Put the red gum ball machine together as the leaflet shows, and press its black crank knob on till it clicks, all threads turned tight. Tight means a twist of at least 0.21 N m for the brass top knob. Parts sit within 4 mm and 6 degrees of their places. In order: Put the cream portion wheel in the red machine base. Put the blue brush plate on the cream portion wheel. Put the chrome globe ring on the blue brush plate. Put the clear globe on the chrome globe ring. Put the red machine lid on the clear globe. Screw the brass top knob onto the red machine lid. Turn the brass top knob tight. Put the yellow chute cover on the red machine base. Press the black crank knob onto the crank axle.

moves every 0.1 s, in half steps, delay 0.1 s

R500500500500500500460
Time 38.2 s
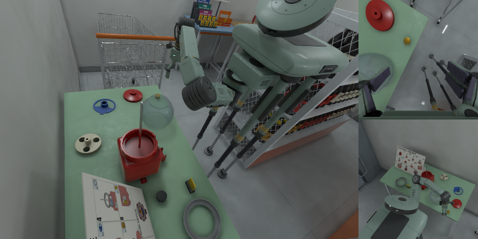C545 R518619449500600503562498578120e534582361

R493500493504492500460
R483500482511482502460
R464500460514470504460
R441500436515462507460
R423502420514458511460
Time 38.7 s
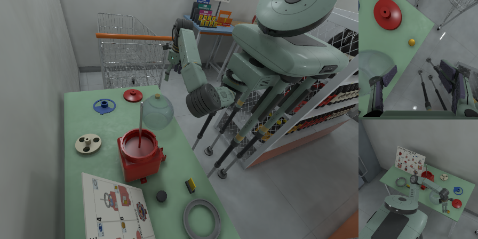C545 R513619443497599510550493586092e538585356

R417504411513458513463
R417504411512460515500
R417506411509462515500e547534464
R420510413505464518500e541532469
R417512411505464522500
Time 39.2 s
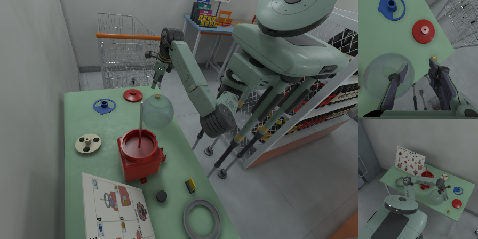C545 R492621421481597517518487597051e552594344

R418512409502464523500
R421512409501464524500
R421514409498464525500
R422518407494464527500
R423520408492466528500
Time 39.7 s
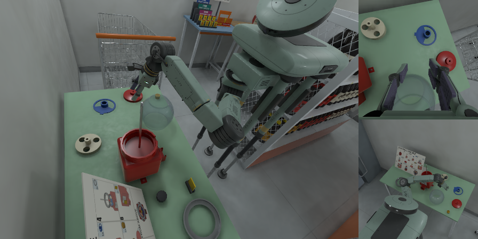C545 R471624397458590508489486598051e562600338

R424520407489466529500e512518493
R426524405486464529500e502520497
R428528409484464528500
R431532408481464526500
R434536410478466524500
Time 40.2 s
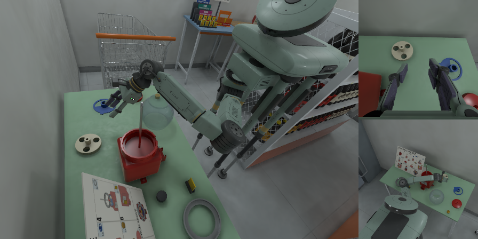C545 R452631372440578483461490592051e564604336

R439542418475466520500
R445548429478470517500
R457544451481478511500
R472536470486484507500
R484524488492490505500
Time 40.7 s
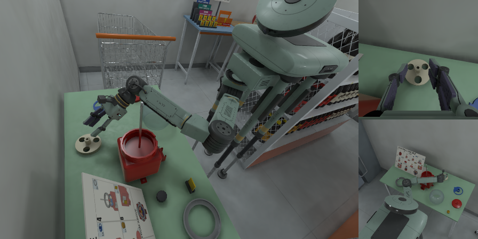C545 R439642354438564454440499580051e557608338

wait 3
R500500500
hold
hold
R498502499500500500488
R493518496
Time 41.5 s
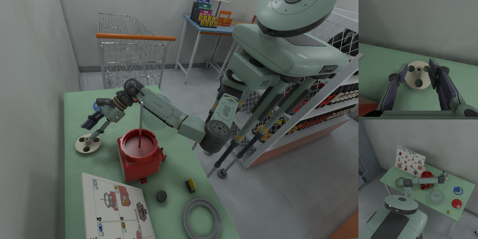C545 R438644353439562451438500578051e555610339

R487534491
R483544489
R483544489
R487536491
R490526494
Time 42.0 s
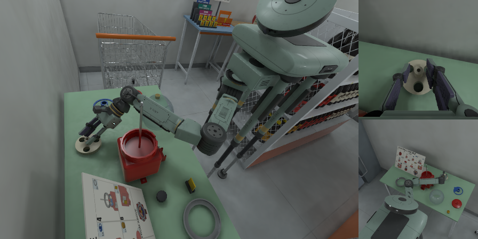C545 R434653351439562451437500578039e553614340

R495514497
hold
hold
R500500500500500500473
hold
hold
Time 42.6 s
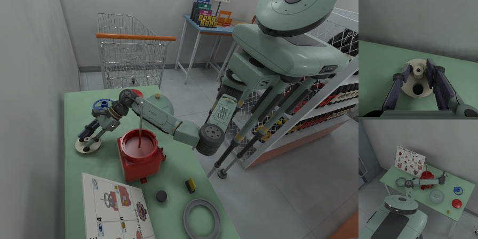C545 R433656350439562451438500578038e552616340

hold
hold
hold
hold
hold
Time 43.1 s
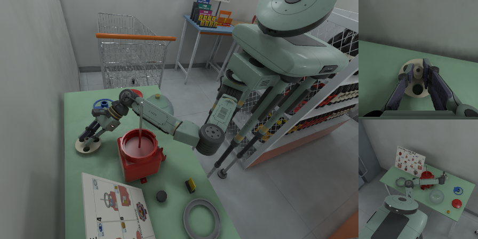C545 R433655350438562451438500578021e552616340

hold
hold
R501474498498504499500
R502444497498510499500
R505412492500516500500
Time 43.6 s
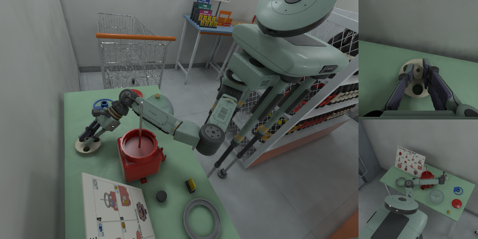C545 R433654350438562451438500579021e553616340

R510398485503520499500e539448487
R512392477501524498500e546446487
R516392472500524500500e548454488
R522394469500524500500e550462489
R526396467500522500500e548462492
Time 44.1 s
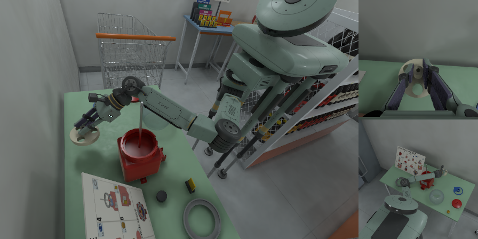C545 R436629346431562463453500588021e563604337

R530396464500524500500e546466494
R533400464500524500500e541474495
R538404463500524500500e537482495
R543404463500524500500e531486496
R547408464500526500500
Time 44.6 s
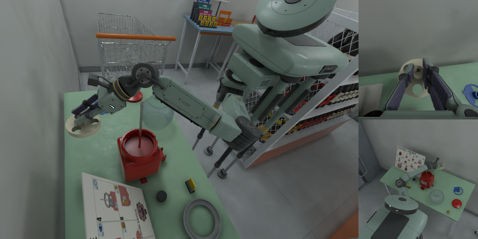C545 R444603337425563479473500596021e574596335

R553412462501528498500
R559414459500528500500
R565418461500528500500
R573426464498528499500
R579434465498530499500
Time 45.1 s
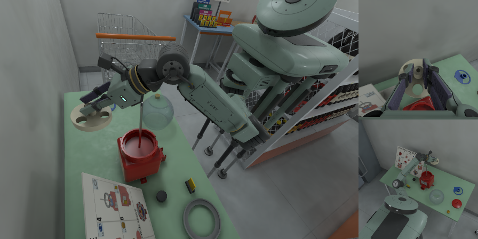C545 R459580327422563498497499600021e580593335

R587442468500530500500
R590450470500530500500
R597460474500530500500
R604470479501532498500
R610482485501534498500
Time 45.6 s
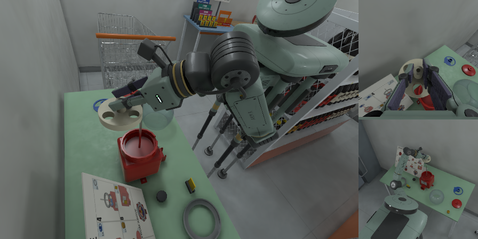C545 R482565319424562519524500597021e586590335

R608492491500534500500
R596502502500532500500
R576508508501528498500
R545510512501522498500e514500500
R517508511501516498500e508492503
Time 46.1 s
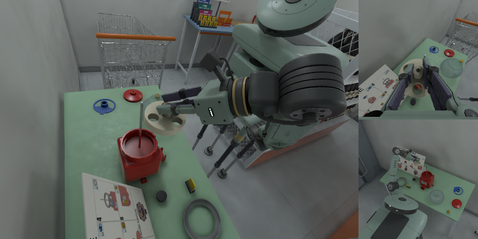C545 R507563318432561539550500586021e594592335

R502504508
hold
hold
R500502500
hold
hold
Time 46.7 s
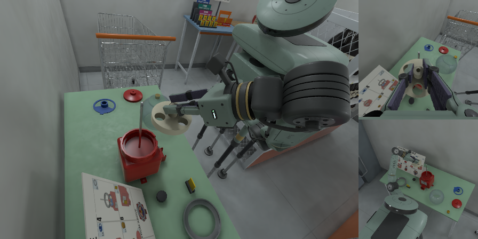C545 R510563320435562544556500583021e595591335

hold
R481502514
R460502529
R439502544501500498500
R429502552
R433502550503498499500
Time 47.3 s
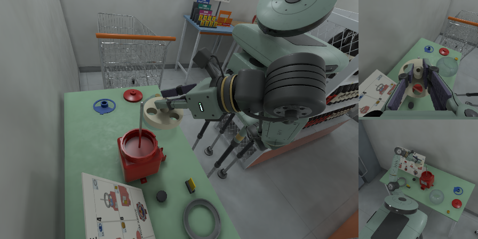C545 R503564325436562545556499583021e592591335

R444502543
R461506527
R476510518
R490506508
hold
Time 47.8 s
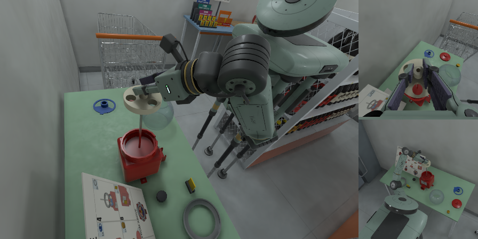C545 R489565334435562545556498583021e586592335

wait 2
R501500498
R501502498
R501506498
R500508500
R500510500
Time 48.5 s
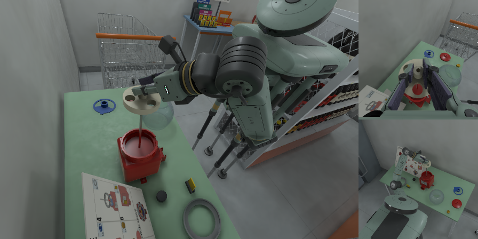C545 R489566334435562545556498583021e586592335

R500510500
R500510500
R500510500
R500512500
R500512500
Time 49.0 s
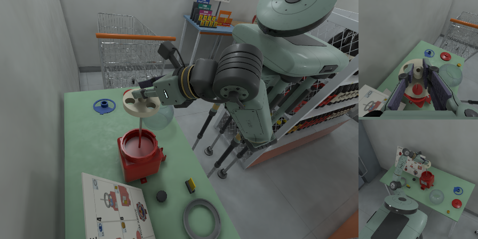C545 R489569334435562545556498583021e587594334

R500500500
hold
hold
hold
hold
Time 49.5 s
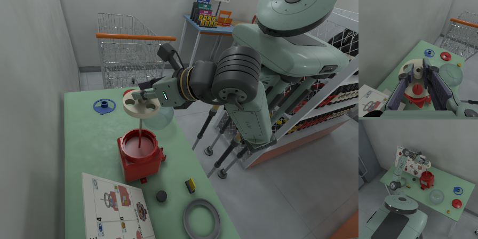C545 R489569334435562545556498583021e587595334

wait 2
R499500502
R499502502
hold
R500502500
hold
R503500499
R501500498
hold
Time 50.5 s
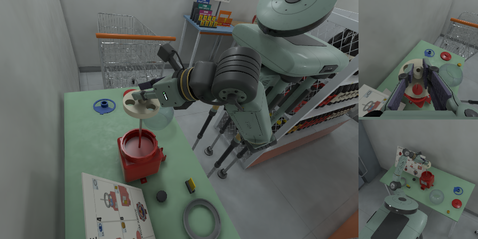C545 R489570334435562545556498583021e587595334

R498500499
hold
R497500501
hold
R499500502
hold
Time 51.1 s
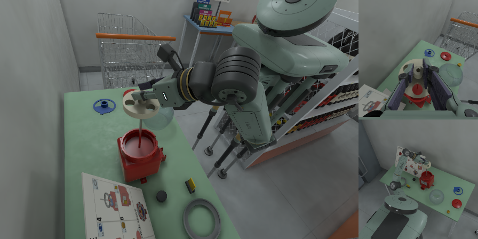C545 R489570334435562545556498583021e587595334

hold
R500498500
hold
hold
R500500500
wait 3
R500502500
R500504500
R500504500
hold
hold
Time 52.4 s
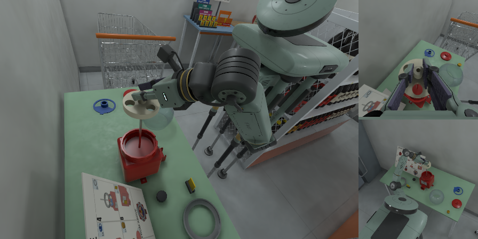C545 R489570334435562545556498583021e587596334

R500524500
R500550500
R500572500
R500580500
R500586500
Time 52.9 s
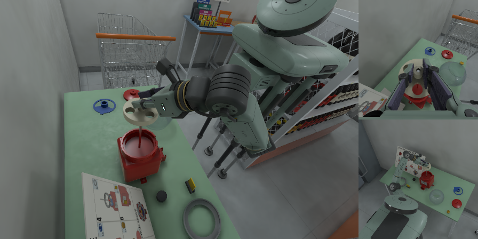C545 R489579334435562545555498583021e590602332

R500590500
R500588500
R500590500
R500588500
R500586500
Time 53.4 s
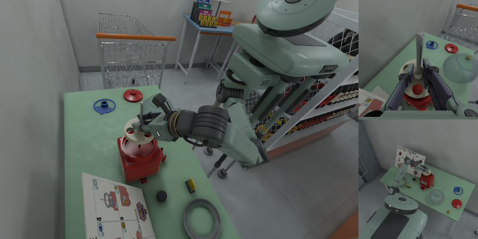C545 R489602334435561545555498583021e596619331

R500580500
R500570500
R500550500
R500536500
R500518500
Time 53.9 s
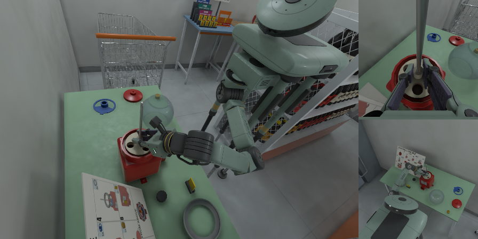C545 R489621334435561545556498583021e600632333

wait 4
R500500500500500500500
hold
hold
hold
R500500500500500500517
hold
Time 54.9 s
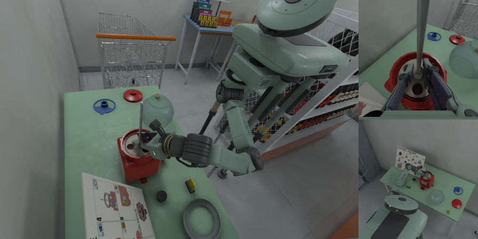C545 R489623334435561545555497583021e601634333

hold
hold
hold
hold
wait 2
R514480490500500500520
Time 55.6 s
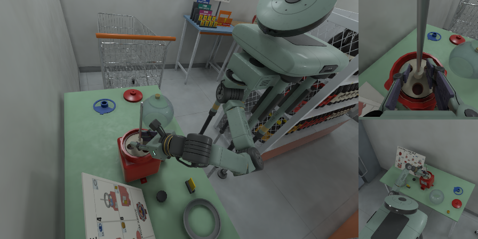C545 R489623334435561545555497583038e601634333

R530456479498502499500
R548430469497506501500
R556416472500512500500
R558404480500522500500
R552402497498532499500
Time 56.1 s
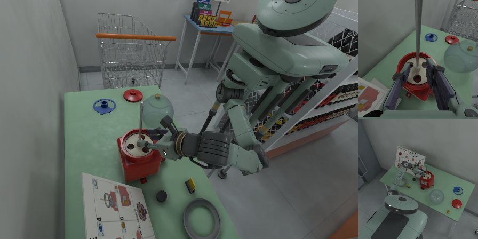C545 R498610329437562547559498581038e602626332

R541408517498538499500
R531412534498542499500e475400503
R516420553498542499500e480396509
R502424570500540500500e477402514
R484440587500536500500e459434512
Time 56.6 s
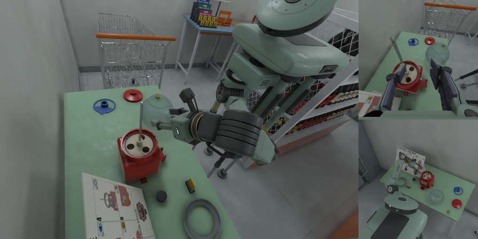C545 R508587334455563564582499558058e596603332

R467456595500530500500e449460510
R453474603498522499500
R443492604500514500500
R439510596500508500500
R433524590
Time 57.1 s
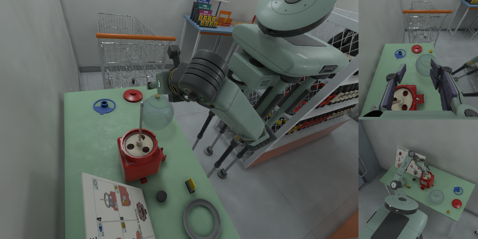C545 R499577359472564572593499537058e584593335

R429536585500498500500
R425546580499492502500e473510502
R426554571499490502500
R427562565499488502500
R428570561500486500500
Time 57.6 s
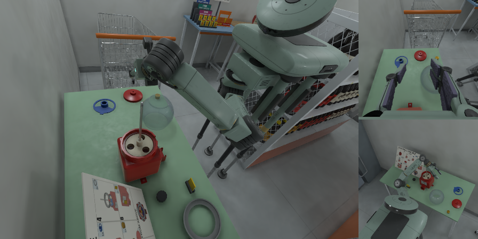C545 R480586381471564571592499538058e574595336

R426576557502484501500
R427578551501482503500
R430582546499480502500
R432586540499480502500
R431590537499480502500
